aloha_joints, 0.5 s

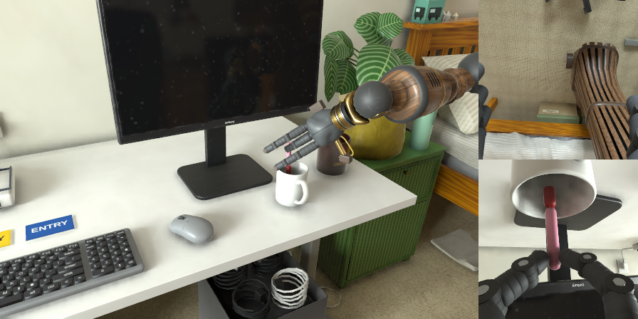R joints -4 27 96 -19 -74 -16, 495 -552 153, 32 -67 -67, 91 42 1, 8, tips 0 -18 145, 23 90 139, 0 8 147, -23 90 138. L joints 7 121 141 -64 71 -45, 331 332 504, 0 0 -100, 0 -100 0, 126, tips 0 76 145, 23 -74 147, 0 -74 147, -23 -74 147. Torso joints 867. Camera 1004 136 550, -41 -79 -46, -89 46 2
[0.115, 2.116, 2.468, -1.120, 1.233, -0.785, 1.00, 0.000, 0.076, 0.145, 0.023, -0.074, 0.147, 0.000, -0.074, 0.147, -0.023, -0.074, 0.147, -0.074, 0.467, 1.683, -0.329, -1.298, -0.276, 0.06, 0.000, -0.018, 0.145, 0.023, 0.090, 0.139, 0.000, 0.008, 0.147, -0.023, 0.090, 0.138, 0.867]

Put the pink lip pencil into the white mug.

[0.124, 2.103, 2.473, -1.125, 1.246, -0.778, 1.00, 0.000, 0.076, 0.145, 0.023, -0.074, 0.147, 0.000, -0.074, 0.147, -0.023, -0.074, 0.147, -0.072, 0.405, 1.570, -0.404, -1.191, -0.238, 0.00, 0.000, -0.014, 0.144, 0.023, 0.091, 0.139, 0.000, 0.003, 0.145, -0.023, 0.090, 0.138, 0.867]
